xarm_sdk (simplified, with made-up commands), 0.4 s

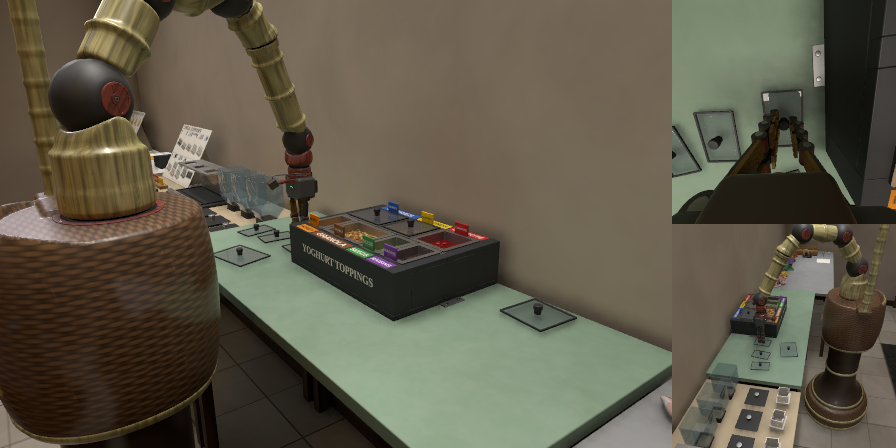R 568 260 33, 0 0 -100, -9 -100 0, 15. Base. Camera -120 -944 491, 53 80 -29, 83 -56 -3
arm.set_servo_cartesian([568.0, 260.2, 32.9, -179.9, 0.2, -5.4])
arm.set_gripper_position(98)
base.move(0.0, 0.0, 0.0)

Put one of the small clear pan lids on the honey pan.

arm.set_servo_cartesian([568.5, 260.0, 42.3, -179.8, 0.1, -5.4])
arm.set_gripper_position(2)
